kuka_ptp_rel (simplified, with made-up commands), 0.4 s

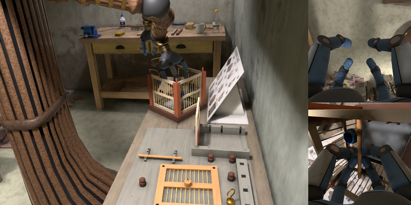R joints -8 78 -114 86 60 -90 12, 593 140 150, 36 -34 -87, 5 94 -35, 17, tips 0 -19 178, 18 0 178, 1 18 178, -19 0 178. L joints 40 67 93 54 -73 -74 35, 366 939 105, 0 1 -100, 67 -74 -1, 60, tips 0 40 179, 39 0 179, 0 -40 179, -40 0 179. Torso joints 489. Camera 584 -1123 673, -9 89 -44, 100 7 -7

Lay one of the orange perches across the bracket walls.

R: PTP_REL {A1 -0.35, A2 -0.85, A3 -0.15, A4 -1.21, A5 -0.37, A6 0.35, A7 0.02}
R: GRIP(2.4)
R: SET_index({index_x -1.0, index_y -0.5, index_z -0.7})
R: SET_middle({middle_x -1.3, middle_y 0.7, middle_z 0.2})
L: GRIP(60.5)
